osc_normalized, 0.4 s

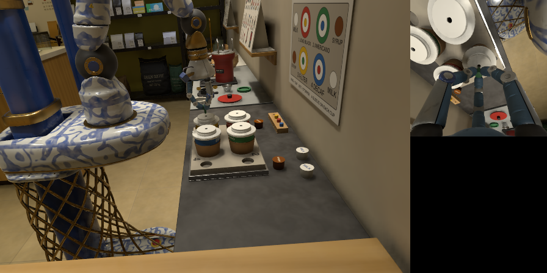R 350 62 155, 3 0 -100, -50 86 -2, 9, tips 0 -12 146, 11 6 146, -11 6 147. Base. Camera 369 -808 453, -3 90 -43, 100 -1 -9

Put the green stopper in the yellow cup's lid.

[0.000, 0.001, -0.060, 0.000, 0.000, 0.000, 1.00, 0.000, 0.000, 0.000, 0.000, 0.000, 0.000, 0.000, 0.000, 0.000, 0.000, 0.000, 0.000]
